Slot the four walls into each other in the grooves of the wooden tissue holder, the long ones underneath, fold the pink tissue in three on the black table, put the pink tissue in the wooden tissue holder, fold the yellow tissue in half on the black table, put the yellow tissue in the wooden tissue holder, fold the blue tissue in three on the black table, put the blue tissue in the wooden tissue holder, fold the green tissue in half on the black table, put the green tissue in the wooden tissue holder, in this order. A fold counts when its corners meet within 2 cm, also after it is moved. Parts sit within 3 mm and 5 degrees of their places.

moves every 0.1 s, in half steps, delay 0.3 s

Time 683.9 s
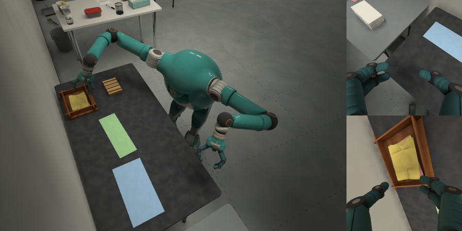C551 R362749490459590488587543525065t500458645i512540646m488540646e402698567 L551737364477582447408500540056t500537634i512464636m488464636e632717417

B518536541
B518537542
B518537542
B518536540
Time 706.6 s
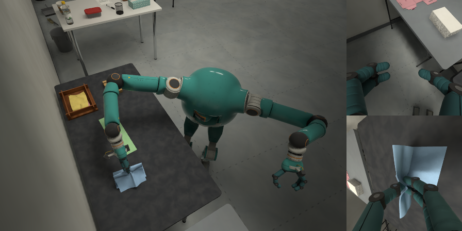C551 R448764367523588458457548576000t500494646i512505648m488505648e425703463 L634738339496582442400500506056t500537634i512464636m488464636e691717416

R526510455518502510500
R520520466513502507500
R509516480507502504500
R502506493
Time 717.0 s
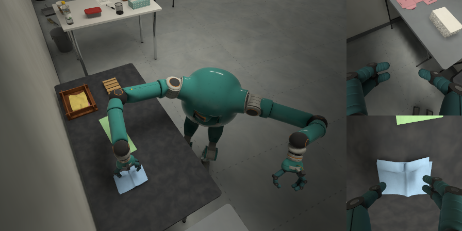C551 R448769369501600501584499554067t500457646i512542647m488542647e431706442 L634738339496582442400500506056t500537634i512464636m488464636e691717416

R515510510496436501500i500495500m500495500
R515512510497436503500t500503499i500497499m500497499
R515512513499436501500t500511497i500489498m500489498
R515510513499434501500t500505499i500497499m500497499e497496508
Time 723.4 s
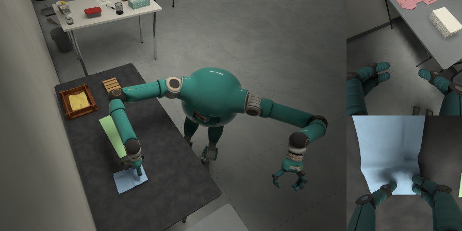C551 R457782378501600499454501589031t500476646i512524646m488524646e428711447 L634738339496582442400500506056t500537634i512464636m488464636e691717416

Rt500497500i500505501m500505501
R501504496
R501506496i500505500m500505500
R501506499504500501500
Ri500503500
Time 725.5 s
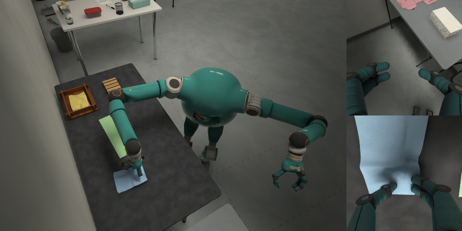C551 R457782378500600500454500589031t500476645i512523646m488523646e429711446 L634738339496582442400500506056t500537634i512464636m488464636e691717416

Rt500501500i500502501
R499504501i500501501m500501501
R499506501
Rm500500501
Ri500501500
hold
Ri500501500m500501500
Ri500501500
R499496501i500500501
R499478501i500500501m500501500
R499464499500504500500t500492500i500508500m500508500
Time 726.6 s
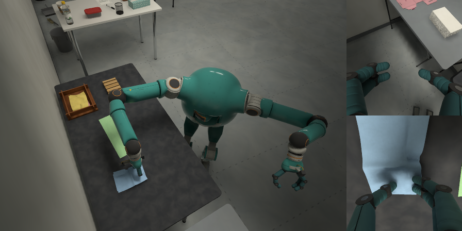C551 R457782378500600500454500589032t500476646i512524647m488524647e429711446 L634738339496582442400500506056t500537634i512464636m488464636e691717416

R500458497500510500500t500483500i500516499m500516500
R497466494500522500500t500476500i500523499m500523500
R493480493501536499500t500480500i500520500m500520500
R490492490501550499500
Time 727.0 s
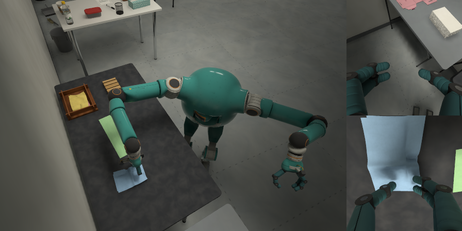C551 R457775378500600500457500590045t500469646i512531647m488531647e429709447 L634737339496582442400500506056t500537634i512464636m488464636e691717416

R489494486501562499500
R488494484501570499500i500502499
R488492484500572497500
R486492486499572499500e504492493
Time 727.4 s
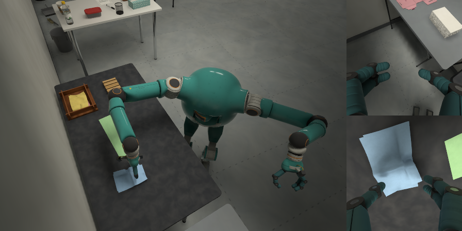C551 R455772376500600501490499600083t500449646i512550647m488550647e429708446 L634737339496582442400500506056t500537634i512464636m488464636e691717416

R486492486500574500500e506488492
R489492486501572499500
R489492486501572499500
R488494487501568499500
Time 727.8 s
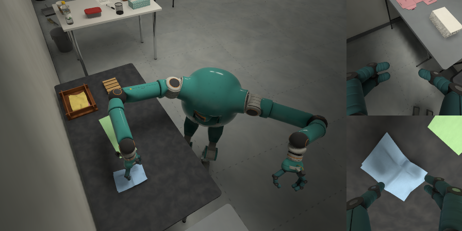C551 R452771372500600500543500590085t500449646i512551646m488551647e430707444 L634737339496582442400500506056t500537634i512464636m488464636e691717416

R489494488501558499500
R492496491500544500500
R494496494500532500500
R496498496500518500500
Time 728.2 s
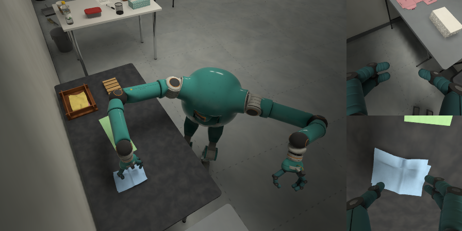C551 R450769370501600501580499560085t500449646i512551646m488551647e431707442 L634738339496582442400500506056t500537634i512464636m488464636e691717416

hold
R500500500500502500500
R500500500
hold
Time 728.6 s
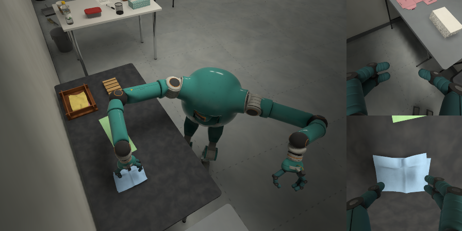C551 R449769369501600501589499546085t500449646i512551646m488551647e431707441 L634738339496582442400500506056t500537634i512464636m488464636e691717416

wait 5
R501502499
hold
hold
hold
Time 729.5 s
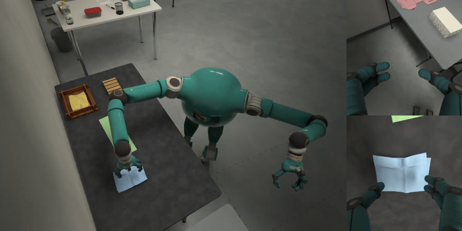C551 R449769369501600501589499546085t500449646i512551646m488551647e432707441 L634738339496582442400500506056t500537634i512464636m488464636e691717416

R493506507t500509499i500491500m500493499
R486514511t500513499i500487500m500489499
R479522515t500511500m500489500
R477524517t500506500i500495500m500495500
R476524515t500499500m500499500
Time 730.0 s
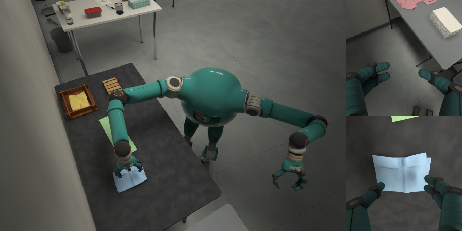C551 R448770369501600501589499546077t500453646i512547646m488547647e431708443 L634738339496582442400500506056t500537634i512464636m488464636e691717416

R480524514t500505500i500495500m500495500
R486522508t500501500i500498500m500497500
R491522506t500506500i500496500m500496500
R497520503t500499500i500501500m500499500
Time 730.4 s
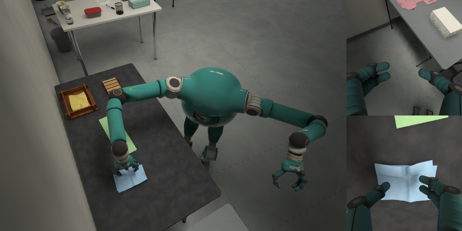C551 R443775372501600501589499546062t500460645i512539646m488540646e429709446 L634737339496582442400500506056t500537634i512464636m488464636e691717416

R500518500i500501500
R501518499i500501500
R500516500
R500510500
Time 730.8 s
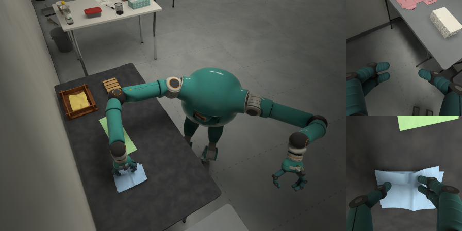C551 R442779374501600501589499546056t500464645i512536646m488537646e429711447 L634738339496582442400500506056t500537634i512464636m488464636e691717416

Rt500497500i500503500m500503500
hold
Rt500495500i500505500m500504500
Rt500494500i500506500m500504500
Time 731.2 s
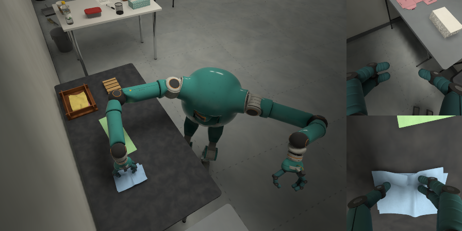C551 R442782374501600501589499546059t500461645i512537646m488537646e429711446 L634737339496582442400500506056t500537634i512464636m488464636e691717416

Rt500494500i500507500m500504500
Rt500493500i500508500m500506500
Rt500493500i500508500m500507500
Rt500492500i500509500m500507500
Rm500506500
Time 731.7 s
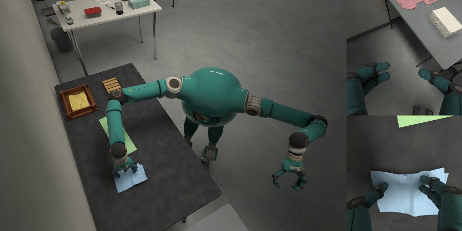C551 R442782374501600501589499546069t500456645i512542646m488541646e429711446 L634738339496582442400500506056t500537634i512464636m488464636e691717416

Rm500505500
Ri500503501
Rt500504500i500498500m500498500
Rt500510500i500493500m500493500
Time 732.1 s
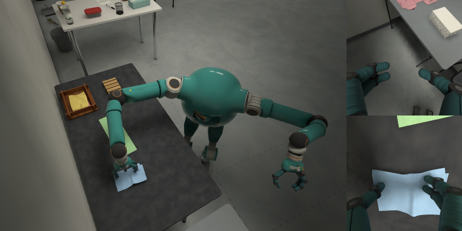C551 R442782374501600501589499546084t500448645i512551646m488549646e429711446 L634738339496582442400500506056t500537634i512464636m488464636e691717416

Rt500516500i500488500m500488500
Rt500518499i500486500m500486500
Rt500512499i500490500m500490500
Rt500511498i500489499m500489499
Rt500507499i500491499m500491499
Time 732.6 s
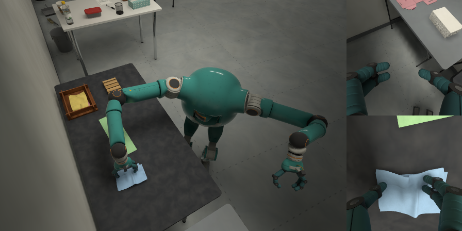C551 R442782374501600501589499546066t500459645i512543646m488542646e429711446 L634738339496582442400500506056t500537634i512464636m488464636e691717416

Rt500504500
Ri500496500m500496500
Rt500501501
hold
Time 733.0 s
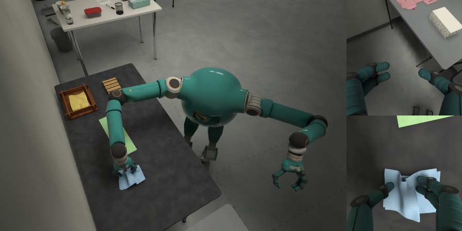C551 R442782374501600501589499546041t500472644i512531646m488530646e429711446 L634738339496582442400500506056t500537634i512464636m488464636e691717416

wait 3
Rt500498501i500500501m500501501
Rt500493501i500504501m500506501
Rm500505501
Rt500488500i500510500m500510500
Rt500494500i500505500m500504500
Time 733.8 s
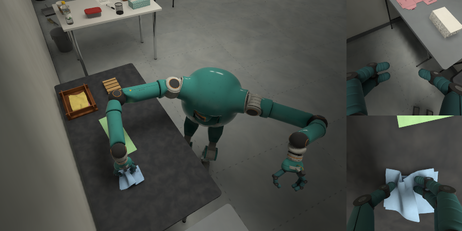C551 R442782374501600501589499546040t500471645i512529646m488528646e429711446 L634738339496582442400500506056t500537634i512464636m488464636e691717416

Rt500488500i500512500m500511500
Rt500492500i500508500m500507500
Rt500487499i500513499m500513499
Ri500509500
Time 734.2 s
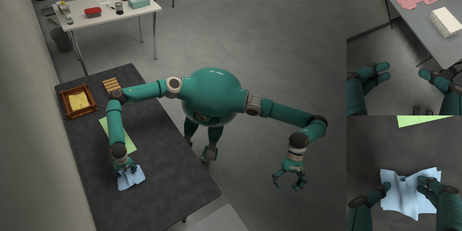C551 R442782374501600501589499546058t500461646i512537646m488536647e429711446 L634738339496582442400500506056t500537634i512464636m488464636e691717416

Rt500490499i500511500m500512499
Rt500495500i500510500m500506500
Rt500499501i500509500m500502501
Rt500499501i500508499m500502501
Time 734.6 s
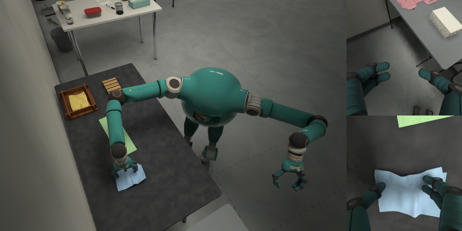C551 R442782374501600501589499546083t500449645i512549646m488548646e429711446 L634738339496582442400500506056t500537634i512464636m488464636e691717416

hold
Rt500497500m500504500
Ri500498501m500504500
Rt500496500i500498501m500506500
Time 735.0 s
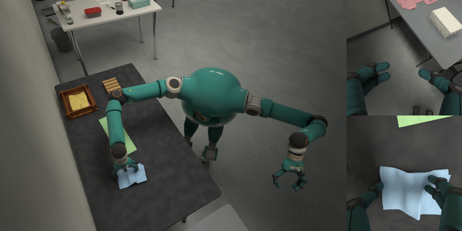C551 R442782374501600501589499546092t500446646i512559646m488553647e429711446 L634738339496582442400500506056t500537634i512464636m488464636e691717416

Rt500496500i500499501m500506500
hold
hold
R500498500m500499500
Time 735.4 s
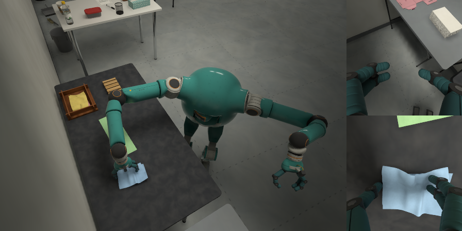C551 R442782374501600501589499546098t500442646i512558646m488558647e429711446 L634738339496582442400500506056t500537634i512464636m488464636e691717416

R500484500
R501466499
R510452493
R517450486
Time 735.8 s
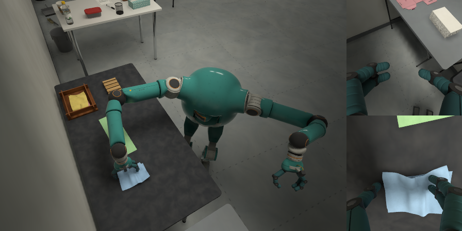C551 R442781374501600501589499546101t500441646i512559647m488559647e429711446 L634738339496582442400500506056t500537634i512464636m488464636e691717416

R526456481e512482483
R526466481e513484479
R517480486
hold
